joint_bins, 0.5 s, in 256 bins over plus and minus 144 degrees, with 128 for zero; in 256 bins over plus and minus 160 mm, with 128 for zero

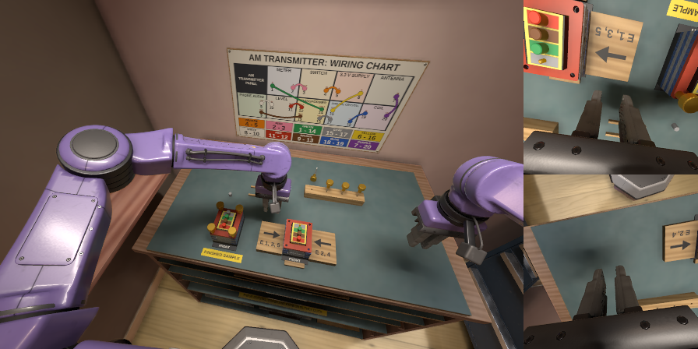R joints 153 90 36 131 -44 -119 87, 370 -339 202, 1 0 -100, 10 100 0, 17. L joints 105 14 65 89 -51 -82 87, 492 7 108, 0 -1 -100, 10 99 0, 27. Torso joints 763. Base. Head 5 48. Camera 129 7 663, 67 6 -74, 9 -100 0

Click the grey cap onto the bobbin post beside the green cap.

128 128 128 128 128 128 128 46 123 135 127 121 126 128 115 86 129 128 128 128 128 128
